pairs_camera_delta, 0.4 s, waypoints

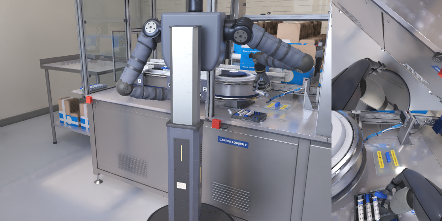R 548 -129 1989, -34 81 48, 90 14 41, 1, tips 15 35 124, 16 58 125, 7 45 63, -10 43 56, -22 42 51. L 144 100 1967, 62 77 -10, 36 -41 -84, 96, tips 15 12 123, 21 -106 124, 4 -106 125, -13 -107 122, -28 -104 102. Base. Camera 1416, -2 -96 -28

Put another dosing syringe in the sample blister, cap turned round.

R: position x=+10 y=+50 z=+8 rotation rx=+0.1 ry=+28.6 rz=+8.8 grip=-1 thumb thumb_x=+1 thumb_y=+12 thumb_z=-4 index index_x=+2 index_y=-11 index_z=-4 middle middle_x=+0 middle_y=+0 middle_z=+1 ring ring_x=+0 ring_y=+0 ring_z=+0 little little_x=+0 little_y=+0 little_z=+0 | L: position x=+0 y=+0 z=+0 | base forward=+0 left=+0 turn_left=+0.0
